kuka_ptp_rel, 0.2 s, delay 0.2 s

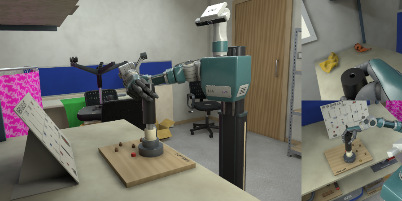R joints 67 55 -56 109 103 -44 34, 526 -24 243, -20 76 -62, 91 38 17, 22, tips 21 25 122, 26 59 123, 7 65 126, -10 44 55, -22 42 50. Torso joints 659. Camera 1146 587 384, -70 -70 -17, -70 71 -5

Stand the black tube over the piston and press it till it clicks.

PTP_REL {A1 -0.33, A2 -0.03, A3 -0.04, A4 -0.11, A5 -0.01, A6 0.19, A7 -0.35}
GRIP(6.9)
